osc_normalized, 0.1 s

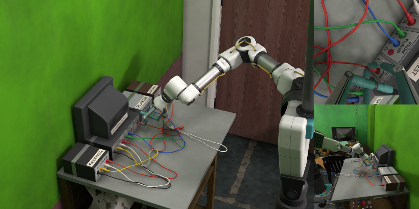R 747 -208 43, 52 3 -86, 85 4 52, 35, tips 0 53 154, 7 5 199, -8 4 200. Base. Camera -83 1517 1454, 34 -76 -56, -92 -40 -1

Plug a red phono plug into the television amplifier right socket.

[0.000, 0.000, 0.000, 0.000, 0.000, 0.000, 0.78, 0.000, 0.000, 0.000, 0.000, 0.000, 0.000, 0.000, 0.000, 0.000, 0.000, 0.000, 0.000]
